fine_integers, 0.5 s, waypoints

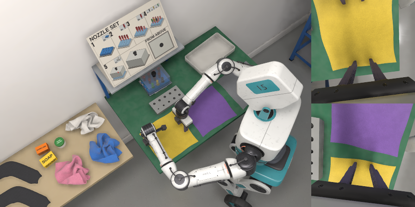R 454 99 14, 0 0 -100, -91 42 0, 49. L 543 294 14, 0 0 -100, -91 42 0, 48. Base. Camera 80 756 1763, 30 -36 -88, -87 -49 -9
45374,9852,1383,-16925,26462,-2,4887,54323,29364,1382,-16899,26467,-1,4795,0,0,0

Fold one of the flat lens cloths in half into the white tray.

45372,9854,1083,-16929,26459,11,4460,54323,29364,1085,-16910,26481,1,4108,-1,-3,0
